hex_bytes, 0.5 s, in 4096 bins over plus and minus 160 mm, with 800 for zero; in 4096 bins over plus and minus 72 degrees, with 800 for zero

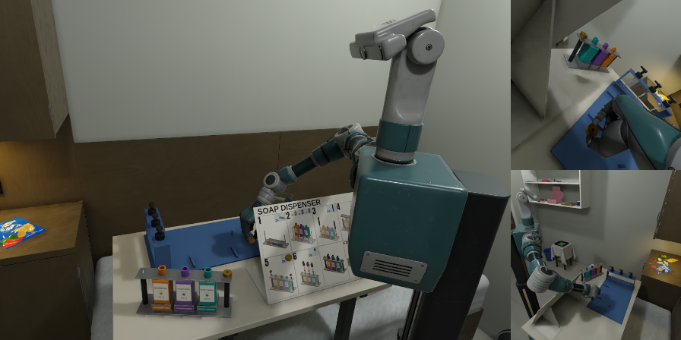R 16 669 1041, -5 100 -3, -77 -5 -64, 9, tips 16 30 124, 16 64 125, 7 44 67, -10 40 59, -21 40 54. Base. Camera 741, 2 36 93, 100 -5 0

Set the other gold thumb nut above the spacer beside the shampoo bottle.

7A2B564A380D7EBA28FFF8008008008008008008018017D680180C7EE7FB8117E3800800800
